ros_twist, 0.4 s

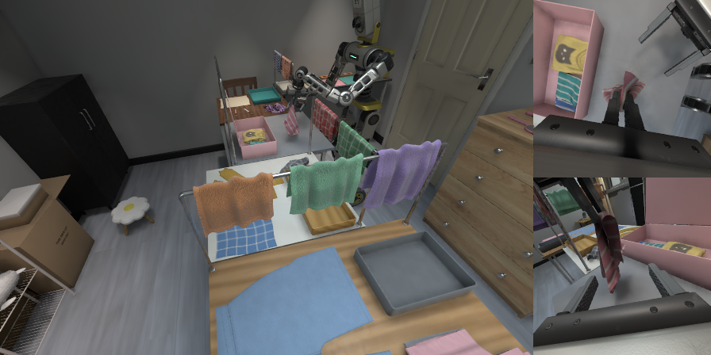R 504 -5 943, 59 77 -24, 80 -61 0, 89. L 552 101 1026, 18 -27 -95, -98 -3 -17, 10. Base. Camera 971 1453 1583, -12 -76 -64, -98 21 -6

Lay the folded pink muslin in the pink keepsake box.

right_twist: {linear: {x: 0.000, y: -0.002, z: -0.001}, angular: {x: 0.00, y: 0.00, z: 0.00}}
right_gripper: {position: 0.077}
left_twist: {linear: {x: 0.000, y: 0.000, z: 0.000}, angular: {x: 0.00, y: 0.00, z: 0.00}}
left_gripper: {position: 0.007}
cmd_vel: {linear: {x: 0.000, y: 0.000}, angular: {z: 0.000}}
